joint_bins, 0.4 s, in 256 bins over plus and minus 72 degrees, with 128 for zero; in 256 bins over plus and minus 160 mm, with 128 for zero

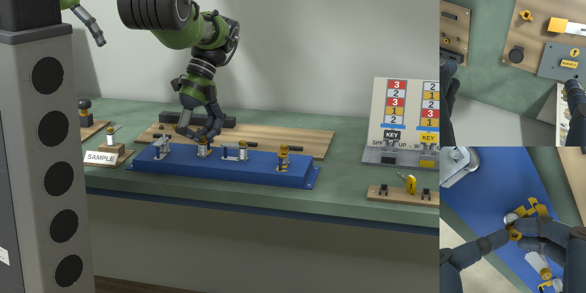R joints -23 -17 94 16 -109 27, 256 -118 54, 7 0 -100, 100 -5 7, 6, tips 0 -12 128, 12 10 130, -12 12 130. L joints 14 -30 130 -31 -110 -77, 243 297 215, 8 -12 -99, -57 81 -15, 126, tips 0 75 145, 12 -74 147, -12 -74 147. Torso joints 833. Base. Camera -737 -1037 552, 70 62 -35, 65 -76 -1

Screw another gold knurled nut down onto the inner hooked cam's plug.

138 119 134 152 163 186 0 128 128 128 128 128 128 128 128 128 128 128 128 128 128 128 255 128 128 128 128 128 128 128 128 128 128 128 128 128
